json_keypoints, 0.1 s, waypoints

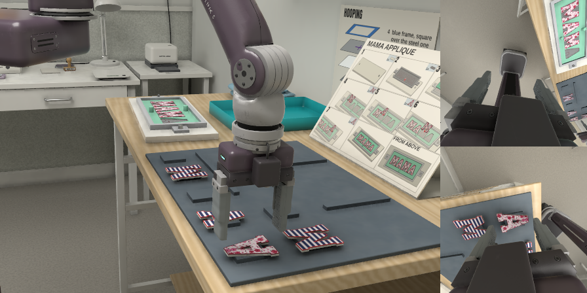R -171 -643 59, 0 1 -100, -62 79 1, 82. L 346 41 329, 0 0 -100, 0 -100 0, 94. Base. Camera -786 -782 386, 91 28 -32, 31 -95 3
{"right": {"points": [-171.2, -644.0, 178.8, -139.6, -682.7, 58.4, -202.2, -602.5, 59.2]}, "left": {"points": [346.2, 40.4, 448.9, 346.2, -16.4, 328.8, 346.2, 97.6, 329.0]}, "base": [0.0, 0.0, 0.000]}

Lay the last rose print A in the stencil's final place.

{"right": {"points": [-169.7, -642.7, 158.3, -138.7, -680.4, 38.3, -199.6, -603.9, 38.3]}, "left": {"points": [346.1, 40.4, 449.0, 346.0, -16.5, 329.0, 346.0, 97.5, 329.1]}, "base": [-0.1, -0.2, 0.001]}
